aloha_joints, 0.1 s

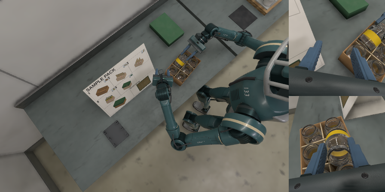R joints 26 36 -23 116 -101 68 -32, 448 -83 128, 27 81 -52, 95 -30 3, 41. L joints 42 35 -29 105 -103 72 -22, 519 95 167, 35 -73 -59, -90 -43 0, 55. Torso joints 395. Base. Camera 430 463 1121, 11 -19 -98, -86 -51 0
[0.736, 0.614, -0.511, 1.838, -1.799, 1.250, -0.390, 0.50, 0.445, 0.637, -0.400, 2.031, -1.757, 1.190, -0.566, 0.37, 0.395, 0.000, 0.000, 0.000]

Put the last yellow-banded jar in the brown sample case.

[0.743, 0.612, -0.511, 1.833, -1.797, 1.255, -0.389, 0.50, 0.444, 0.633, -0.414, 2.027, -1.773, 1.199, -0.557, 0.28, 0.393, 0.000, 0.000, -0.001]
